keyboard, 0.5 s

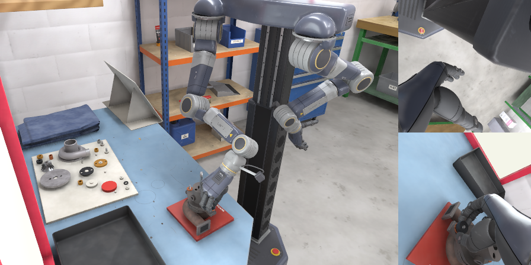R 68 772 832, -13 98 14, -73 0 -68, 17, tips 14 31 124, 24 63 125, 6 62 124, -10 40 63, -21 39 57. L 490 679 1193, 90 14 42, 23 -96 -17, 96, tips 15 12 123, 21 -106 124, 4 -106 125, -13 -107 122, -28 -104 102. Base. Camera 869, 2 50 86, 100 -3 0

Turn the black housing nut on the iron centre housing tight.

R> r1 e21 x16 thumb 0 -9 6 index 1 4 2 middle 0 5 2 ring 0 0 -4 little 0 1 -2
